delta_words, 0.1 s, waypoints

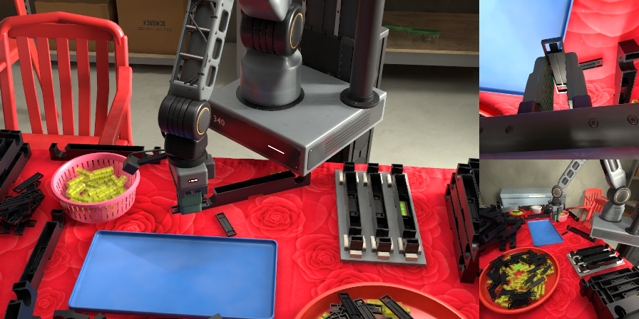R -94 763 925, -1 100 -1, -28 1 96, 17. Base. Camera 866, 0 58 81, 100 0 0

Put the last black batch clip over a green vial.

R right 70 away 10 ccw 11 close 17 B500500500
